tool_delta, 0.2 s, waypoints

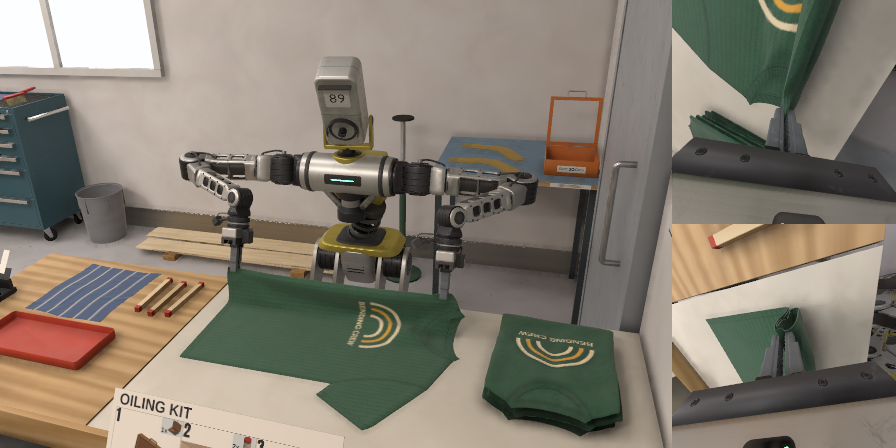R -333 820 1567, -12 93 -35, 30 37 88, 6. L 256 820 1370, -12 93 -35, 29 37 88, 4. Base. Camera 1729, -2 40 92, 100 4 0

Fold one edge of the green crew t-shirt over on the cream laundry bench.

R500481491509500500502 L500482490501500500497 B500500500
